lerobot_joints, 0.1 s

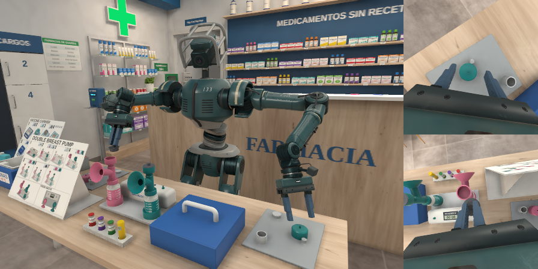R joints 84 48 -76 114 -113 86 58, 506 -175 265, 46 5 -89, 11 -99 0, 11. L joints 43 89 -70 104 -127 52 74, 403 548 82, 34 30 -89, 67 -74 0, 66. Torso joints 440. Base. Camera 1165 629 522, -84 -49 -23, -50 87 -2
{"right_j1.pos": 83.5, "right_j2.pos": 48.2, "right_j3.pos": -75.6, "right_j4.pos": 114.4, "right_j5.pos": -113.4, "right_j6.pos": 85.9, "right_j7.pos": 57.8, "right_grip.pos": 10, "left_j1.pos": 42.9, "left_j2.pos": 89.4, "left_j3.pos": -70.3, "left_j4.pos": 103.7, "left_j5.pos": -126.6, "left_j6.pos": 52.2, "left_j7.pos": 74.2, "left_grip.pos": 60, "t1.pos": 440.2, "forward.pos": 0.0, "left.pos": 0.0, "turn_left.pos": 0.0}

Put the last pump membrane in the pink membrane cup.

{"right_j1.pos": 83.3, "right_j2.pos": 46.2, "right_j3.pos": -76.1, "right_j4.pos": 113.8, "right_j5.pos": -114.0, "right_j6.pos": 85.0, "right_j7.pos": 57.8, "right_grip.pos": 0, "left_j1.pos": 42.8, "left_j2.pos": 89.3, "left_j3.pos": -70.4, "left_j4.pos": 103.6, "left_j5.pos": -126.7, "left_j6.pos": 52.0, "left_j7.pos": 74.3, "left_grip.pos": 60, "t1.pos": 441.2, "forward.pos": -0.2, "left.pos": 0.1, "turn_left.pos": 0.0}
